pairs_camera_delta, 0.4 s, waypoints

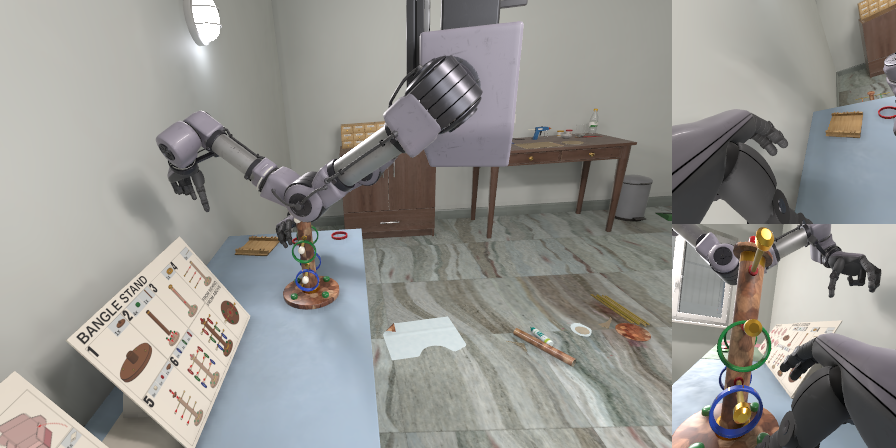R -128 70 1226, 27 87 -41, -54 -21 -81, 84, tips 15 -3 125, 25 97 126, 5 96 126, -11 40 66, -27 38 59. L -369 -64 1018, 13 84 53, 52 39 -76, 84, tips 15 2 124, 25 -96 125, 5 -97 125, -11 -40 66, -27 -38 59. Base. Camera 1380, -7 -93 -36

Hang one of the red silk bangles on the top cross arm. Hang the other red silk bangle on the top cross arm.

R: position x=+0 y=+0 z=+0 rotation rx=+0.0 ry=+0.0 rz=+0.0 grip=+1 thumb thumb_x=+0 thumb_y=+0 thumb_z=+0 index index_x=+0 index_y=-1 index_z=+0 middle middle_x=+0 middle_y=-1 middle_z=+0 ring ring_x=+0 ring_y=+0 ring_z=+0 little little_x=+0 little_y=+0 little_z=+0 | L: position x=-23 y=-30 z=+19 rotation rx=-10.5 ry=+2.2 rz=+4.7 grip=-1 thumb thumb_x=+0 thumb_y=+0 thumb_z=+0 index index_x=+0 index_y=+0 index_z=+0 middle middle_x=+0 middle_y=+0 middle_z=+0 ring ring_x=+0 ring_y=+0 ring_z=+0 little little_x=+0 little_y=+0 little_z=-1 | base forward=+0 left=+0 turn_left=+0.0
